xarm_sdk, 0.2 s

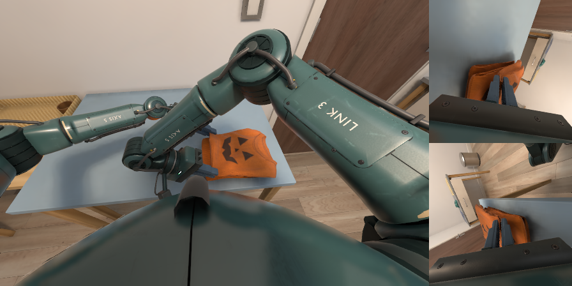R 322 -24 68, 1 -79 -61, 0 61 -79, 6. L 483 -36 68, 1 -80 -60, 1 -60 80, 7. Base. Head -6 52. Camera 104 -8 487, 62 -6 -78, -10 -99 0
right.set_servo_cartesian([321.9, -23.5, 68.5, -127.4, 0.2, -179.7])
right.set_gripper_position(48)
left.set_servo_cartesian([482.7, -36.1, 68.2, 126.7, 0.2, 0.7])
left.set_gripper_position(57)
base.move(0.0, 0.0, 0.0)
head.move(-5.8, 51.7)

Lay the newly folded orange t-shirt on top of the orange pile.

right.set_servo_cartesian([322.3, -19.9, 67.0, -127.4, 0.2, -179.7])
right.set_gripper_position(52)
left.set_servo_cartesian([483.1, -32.5, 66.7, 126.7, 0.2, 0.7])
left.set_gripper_position(35)
base.move(0.1, 0.1, 0.0)
